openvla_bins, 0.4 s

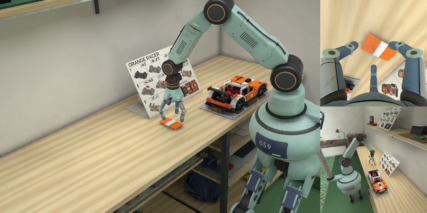R 66 45 1827, 5 89 45, -69 -30 66, 80, tips 0 -49 147, 41 24 147, -41 24 147. Base. Camera 928, -5 -89 -45

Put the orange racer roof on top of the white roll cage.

128 147 138 128 128 128 120 128 135 128 122 124 128 134 124 128 128 128 128
